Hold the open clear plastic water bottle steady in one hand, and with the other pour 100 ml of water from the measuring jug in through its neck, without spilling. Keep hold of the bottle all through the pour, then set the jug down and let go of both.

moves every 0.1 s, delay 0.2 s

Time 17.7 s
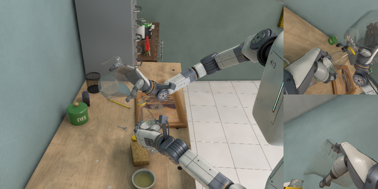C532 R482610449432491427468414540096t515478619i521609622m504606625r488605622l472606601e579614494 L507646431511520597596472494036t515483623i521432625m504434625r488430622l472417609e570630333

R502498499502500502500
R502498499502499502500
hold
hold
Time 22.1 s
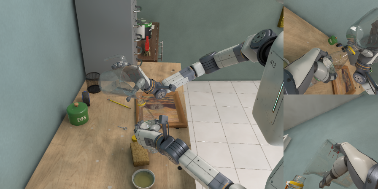C532 R484608447435491425477408532096t516477618i521608622m504605626r488604622l472606601e577613494 L507646431511520597596472494036t515484624i521432625m504434625r488430622l472419609e570630333

R501498499501500501500
hold
Lt502475495i500513497m500509498r500503499l500501500
R501499500501500501500
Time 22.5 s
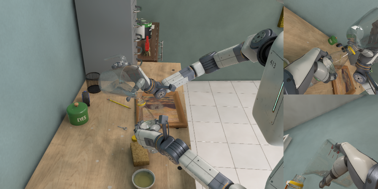C532 R484608447435491425478407531096t516477618i521608622m504605626r488604622l472606601e577613494 L507646431511520597596472494036t515484624i521432625m504434625r488430622l472419609e570630333

hold
R500498500
R500498500500500501500
hold
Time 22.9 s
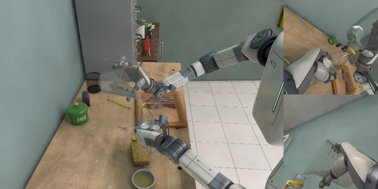C532 R484608447435491425478407530096t516477618i521608622m504605626r488604622l472606601e577613494 L507646431511520597596472494035t515483624i521432625m504434626r488430622l472420609e570630333

R501498499501499501500t495518504i500484504m502486501r501491502
hold
hold
hold
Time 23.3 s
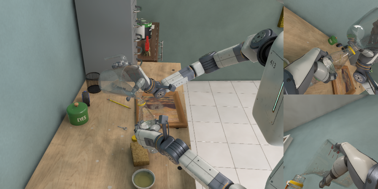C532 R484607447435491424479407529096t516478619i521609622m504605626r488605622l472606601e577613494 L507646431511520597596472494035t515483624i521432625m504434626r488430622l472420609e570630333

R501499500501501501500
hold
R500498500500500501500
R500498500
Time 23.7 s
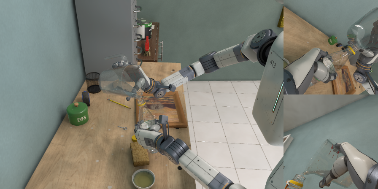C532 R484608447435491425479406529096t516478619i521608622m504605626r488604622l472606601e577613494 L507646431511520597596472494035t515483624i521432625m504434626r488430622l472420609e570630333

hold
hold
hold
hold
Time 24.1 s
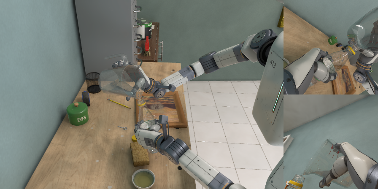C532 R484607447435491425480407529096t516478619i521608622m505605626r488604622l472606601e577613494 L507646431511520597596472494035t515483624i521432625m504434626r488430622l472420609e570630333

hold
hold
hold
R501498500501500501500
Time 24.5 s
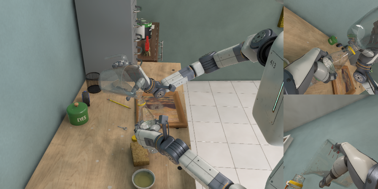C532 R484607447435491425480407529096t516478619i521608622m505605626r488604622l472606601e577613494 L507646431511520597596472494035t515483624i521432625m504434626r488430622l472420609e570630333

hold
hold
R501499499501500501500
hold
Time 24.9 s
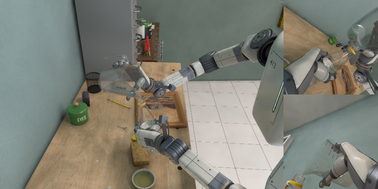C532 R484607447435491425480406529096t516478618i521608622m505605626r488604622l472606601e577613494 L507646431511520597596472494035t515483624i521432625m504434626r488430622l472420609e570630333

R500498500
R500498500
R501498500501500501500
hold
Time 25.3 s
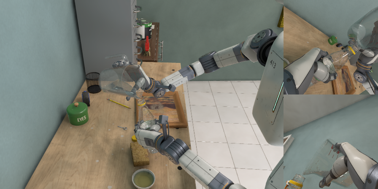C532 R484607447435491424481406528096t516478618i521608622m505605626r488604622l472606601e577613494 L507646431511520597596472494035t515483624i521432625m504434626r488430622l472420609e570630333

hold
Rt494518504i500483504m501486501
R501498499501500501500
hold
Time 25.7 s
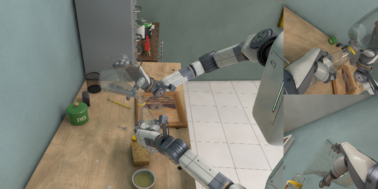C532 R484607447435491424481406527096t516478618i521608622m504605626r488604622l472606601e577612494 L507646431511520597596472494035t515483624i521432625m504434626r488430622l472420609e570630333

hold
hold
R501499500501500501500
hold
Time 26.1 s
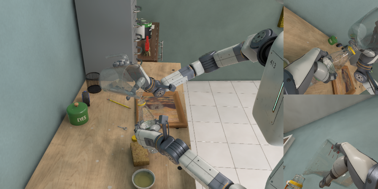C532 R484607447435491424482405527096t516478618i521608622m504605626r488604622l472606601e577612494 L507646431511520597596472494035t515483624i521432625m504434626r488430622l472420609e570630333

hold
R500498499500500501500
hold
R501498499501500501500
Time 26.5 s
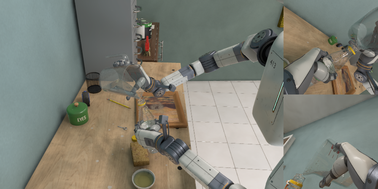C532 R484606447435491424483405526096t516478618i521608622m504605626r488604622l472606601e577612494 L507646431511520597596472494035t515483624i521432625m504434626r488430622l472420609e570630333

hold
R501498500501500501500
hold
hold
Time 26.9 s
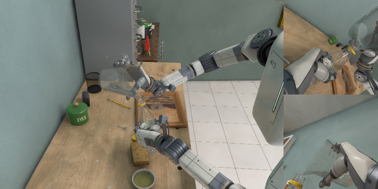C532 R485606446435491424484405525096t516478618i521608622m504605626r488604622l472606601e577612494 L507646431511520597596472494035t515483624i521432625m504434626r488430622l472420609e570630333

R501499500501500501500
hold
hold
hold
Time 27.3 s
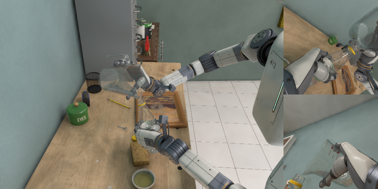C532 R485606447435491424484404524096t516478618i521608622m504605626r488604622l472606601e577612494 L507646431511520597596472494035t515483624i521432625m504434626r488430622l472420609e570630333

R501498499500500501500
hold
hold
R500499500
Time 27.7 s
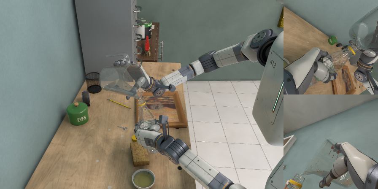C532 R485606446435491424485404524096t516478618i521608622m504605626r488604622l472606601e577612494 L507646431511520597596472494035t515483624i521432625m504434626r488430622l472420609e570630333

hold
hold
hold
hold
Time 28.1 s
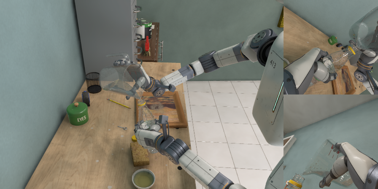C532 R485606446435491424485404525096t516478618i521608622m504605626r488604622l472606601e576612494 L507647431511520597596472494035t515483624i521432625m504434626r488430622l472420609e570630333

hold
hold
R501499500501500501500
hold
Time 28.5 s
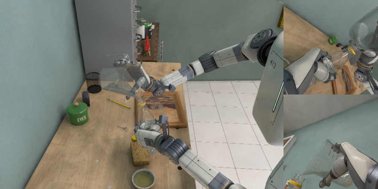C532 R485606446435491424485404525096t516478618i521608622m504605626r488604622l472606601e576612494 L507647431511520597596472494035t515483624i521432625m504434626r488430622l472420609e570630333

hold
R501498499501500501500
hold
hold
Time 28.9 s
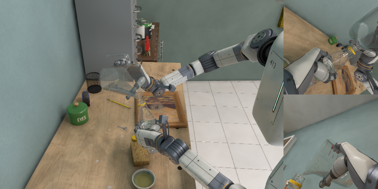C532 R485606446435491424486404524096t516478618i521608622m504605626r488604622l472606601e576612494 L507647431511520597596472494035t515483624i521432625m504434626r488430622l472420609e570630333

R501499500501500501500
hold
hold
hold
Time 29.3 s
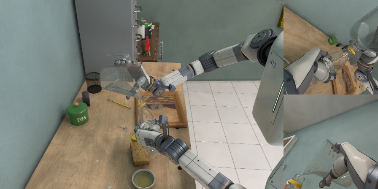C532 R485605446436491424487403523096t516478618i521608622m505605626r488604622l472606601e576612494 L507647431511520597596472494035t515483624i521432625m504434626r488430622l472420609e570630333

R501498500501500501500
hold
R501498499t495518505i500482505m500487501r501492502
R500498499501500501500
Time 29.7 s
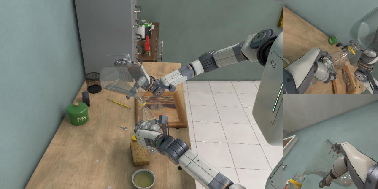C532 R485605446436491424487403522096t516478618i521608622m505605626r488604622l472606601e576612494 L507647431511520597596472494035t515483624i521432625m504434626r488430622l472420609e570630333

hold
hold
R501499499500500501500
R501498499501500501500
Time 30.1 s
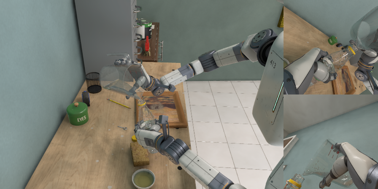C532 R485605446436491424488403521096t515476618i522608622m504605626r488604623l472606601e576612494 L507647431511520597596472494035t515483624i521432625m504434626r488430622l472420609e570630333

R501498499501500501500
hold
R501499500501500501500
R501499500
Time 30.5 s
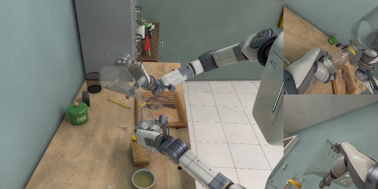C532 R485605446436491424489403521096t515477618i522608622m504605626r488604623l472606601e576611494 L507647431511520597596472494035t515483624i521432625m504434626r488430622l472420609e570630333

R501498500501500501500
hold
hold
R501499499501500501500
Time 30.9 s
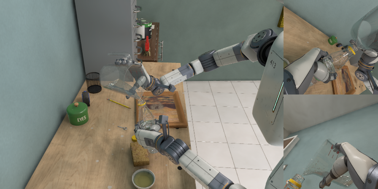C532 R486604446436491424490402520096t515477618i522608622m504605626r488604623l472606601e576611494 L507647431511520597596472494035t515483624i521432625m504434626r488430622l472420609e570630333

hold
hold
hold
hold
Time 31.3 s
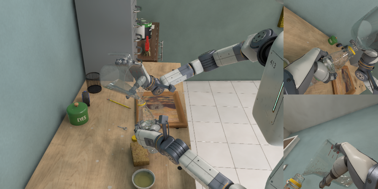C532 R486604446436492424491402519096t515477618i522608622m504605626r488604623l472606601e576611495 L507647431511520597596472494035t515483624i521432625m504434626r488430622l472420609e570630333

hold
Rt497518505i499481504m501487501
hold
hold
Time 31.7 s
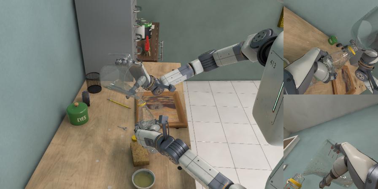C532 R486604446436491424491402519096t516477618i522608622m504605626r488604623l472606601e576611494 L507647431511520597596472494035t515483624i521432625m504434626r488430622l472420609e570630333

R500499500
R500499500499500500500
R500500501498500499500
R499501501498500498500
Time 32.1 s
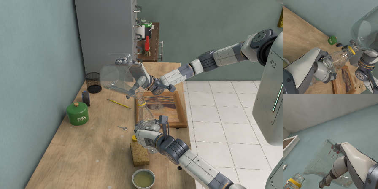C532 R486604446436491424490402520096t516477618i521608622m504605626r488604623l472606601e576611494 L507647431511520597596472494035t515483624i521432625m504434626r488430622l472420609e570630333

R499501501498500497500
R499502501497500496500
R498502502496500495500
R497502503496500495500
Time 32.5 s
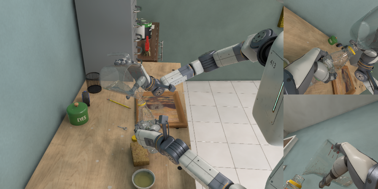C532 R485605446436491424486404523096t516477618i521608622m504605626r488604623l472606601e577612494 L507647431511520597596472494035t515483624i521432625m504434626r488430622l472420609e570630333

R497503503495500494500
R496503504494500494500
R494502505493500493500t495518505
R492503507492500491500
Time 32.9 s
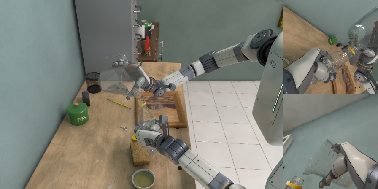C532 R483607448435491425477408531096t516477618i521608622m504605626r488604623l472606601e577613494 L507647431511520597596472494035t515483624i521432625m504434626r488430622l472420609e570630333

R491504508491500490500
R490505509491500489500
R491505509491501489500 L498499499
R493506510490501488500 L496500497500498501500
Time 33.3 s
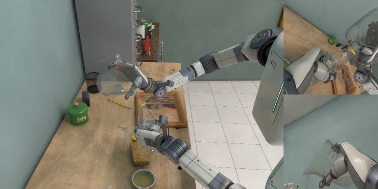C532 R479609451434491426464417543096t516477618i521608622m504605626r488604623l472606601e577613494 L507647431511520597596472494035t515483624i521432625m504434626r488430622l472420609e570630333

R499510508489502489500 L492500495500496502500
R506514506489504490500e512505503 L489500494501494503500
R514519503489506490500 L484500491501492504500
R522522501488507490500 L481501489501490504500
